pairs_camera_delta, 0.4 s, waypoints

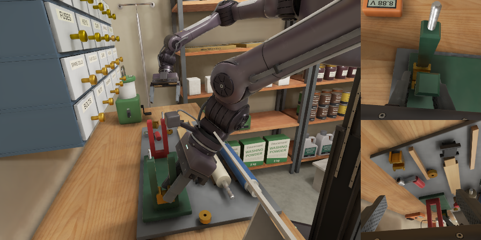R -69 -88 865, -3 95 -32, 99 -1 -14, 103. L -25 151 430, -55 80 23, -16 -37 92, 29. Base. Camera 371, -7 -92 -38

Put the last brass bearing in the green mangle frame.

R: position x=-37 y=+49 z=+13 rotation rx=+0.1 ry=+0.0 rz=+0.3 grip=-64 | L: position x=+54 y=-30 z=-5 rotation rx=+0.9 ry=+1.0 rz=-2.4 grip=+11 | base forward=+0 left=+0 turn_left=+0.0
